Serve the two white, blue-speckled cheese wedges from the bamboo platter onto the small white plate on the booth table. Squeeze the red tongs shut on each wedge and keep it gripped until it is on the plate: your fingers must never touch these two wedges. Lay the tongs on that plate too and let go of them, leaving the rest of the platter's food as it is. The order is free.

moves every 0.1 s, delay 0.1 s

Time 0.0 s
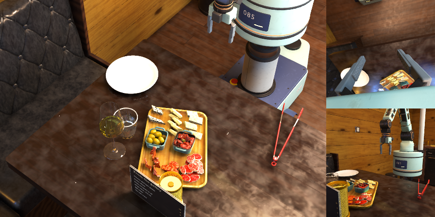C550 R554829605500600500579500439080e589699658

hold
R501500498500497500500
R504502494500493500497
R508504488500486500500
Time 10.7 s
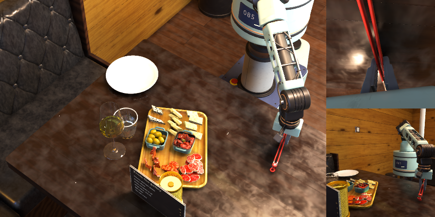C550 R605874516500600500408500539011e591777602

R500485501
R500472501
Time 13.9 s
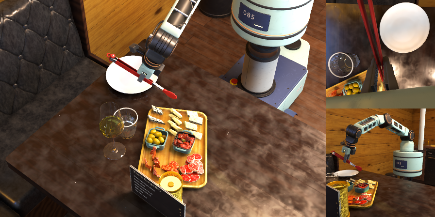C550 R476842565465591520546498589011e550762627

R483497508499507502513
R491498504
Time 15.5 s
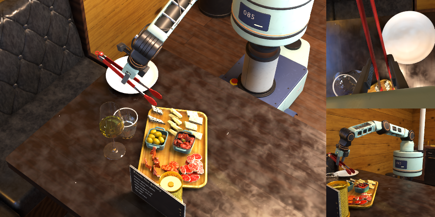C550 R468849567464591522550499587030e548778626

R499518499
R500512500499500501494
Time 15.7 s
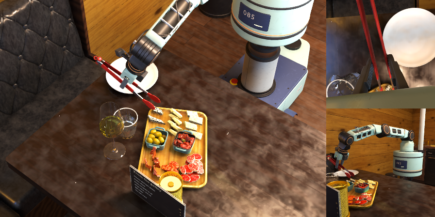C550 R467854567464591522549498587030e548782625

R500506501
R500504501500500500500
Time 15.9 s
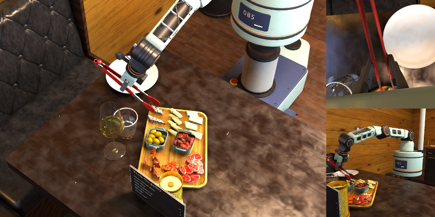C550 R467856567464591521549499587030e548782625

hold
hold
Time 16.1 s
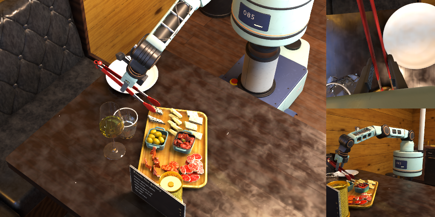C550 R467857567464591522549499587025e548783625

hold
R501499501500500500490
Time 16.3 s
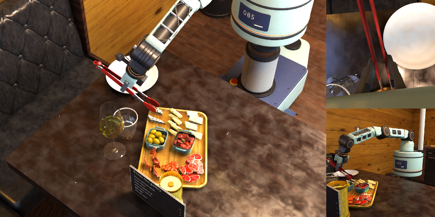C550 R467857567464591522549499587025e548783625

R501499501500500500490
hold
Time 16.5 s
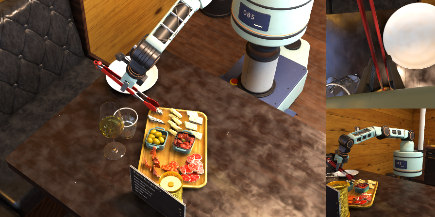C550 R467857567464591522549499587022e548783625

hold
hold
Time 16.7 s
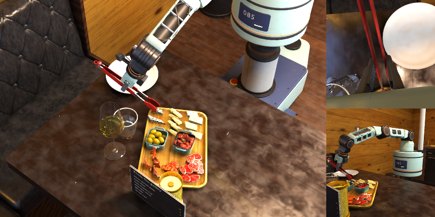C550 R467857567464591522549499587022e548782625

R500492500500500500504
R500485500
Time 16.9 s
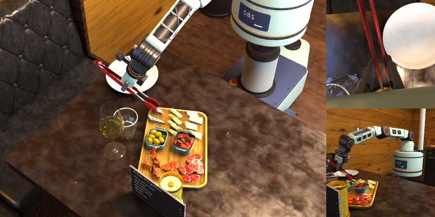C550 R467856567464591522549499587022e548782625

R499474501
R499468503
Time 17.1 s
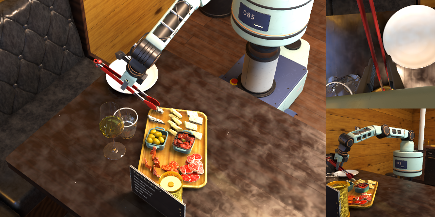C550 R467853567464591522549499587022e548780625

R495468509500501500500
R491474516500503500500
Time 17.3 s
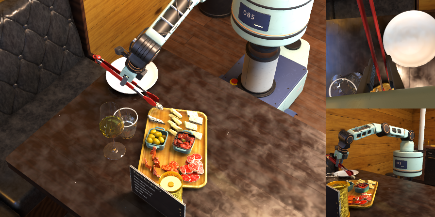C550 R467847568464591522549499587022e548775626

R484484527500504500500
R478492537499506500500
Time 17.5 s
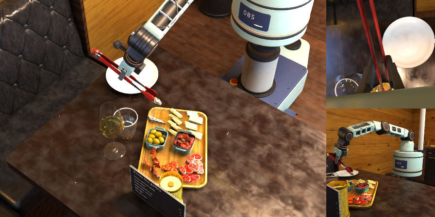C550 R463843573464591523552499586022e546772628

R473497547499507500500
R469499554499509500500
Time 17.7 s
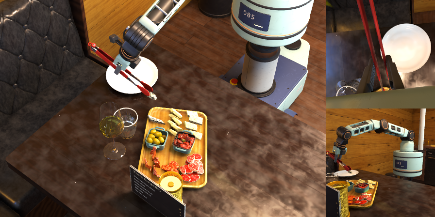C550 R458843581465591524556500583022e543768632

R468499556500509500500
R468500555500509500500
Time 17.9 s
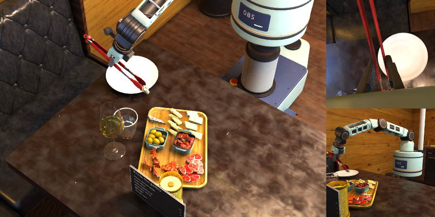C550 R453843589466591525559500581022e540765637

R470499552500508500500
R472500548500507501500
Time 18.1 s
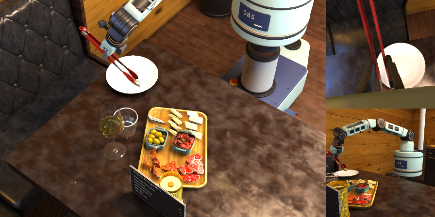C550 R448843598468591527563500578022e536765641

R477500540500506501500
R482501532500505500500
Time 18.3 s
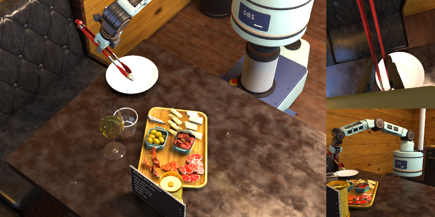C550 R442843607468591528567500574022e534765645

R488506521
R493512513500502500500
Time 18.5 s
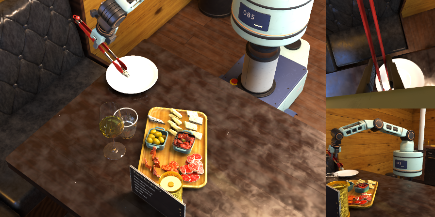C550 R440845610469591529568500573022e533766647

R497515506
R499513503
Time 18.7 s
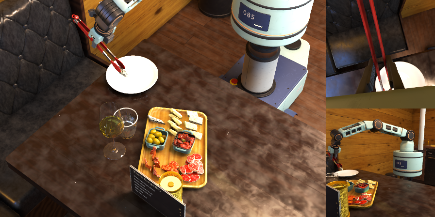C550 R439848611469591529569500573022e532768647

R500508501
hold
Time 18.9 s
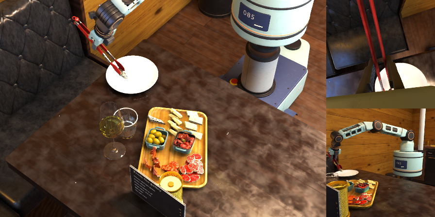C550 R439849611469591529569500573022e532769647

hold
hold
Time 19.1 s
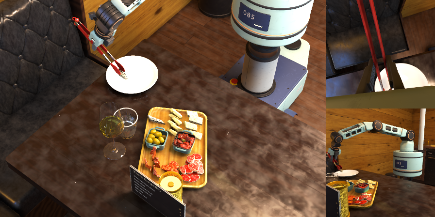C550 R439849612469591529569500573022e532769647

R500504499
R500511498
R500517498
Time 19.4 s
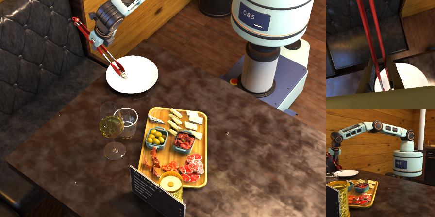C550 R439850611469591529569500573022e532770647

R500519499
R500515500
